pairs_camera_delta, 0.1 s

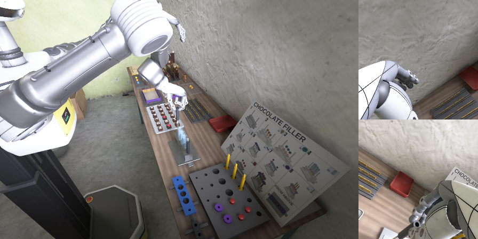R -11 -56 856, 4 80 60, 98 -16 15, 6, tips 17 38 134, 26 60 136, 7 61 135, -11 47 60. L -37 -412 927, 4 80 60, -94 23 -25, 104, tips 9 10 133, 25 -112 135, 6 -113 135, -11 -113 131. Base. Camera 697, -4 -80 -60

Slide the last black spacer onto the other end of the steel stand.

R: position x=+0 y=+0 z=+0 rotation rx=+0.5 ry=+0.0 rz=-0.5 grip=-6 thumb thumb_x=-1 thumb_y=+13 thumb_z=-4 index index_x=-2 index_y=-8 index_z=-4 middle middle_x=+0 middle_y=-6 middle_z=-3 ring ring_x=+0 ring_y=-1 ring_z=+0 | L: position x=+0 y=+0 z=+0 | base forward=+0 left=+0 turn_left=+0.0
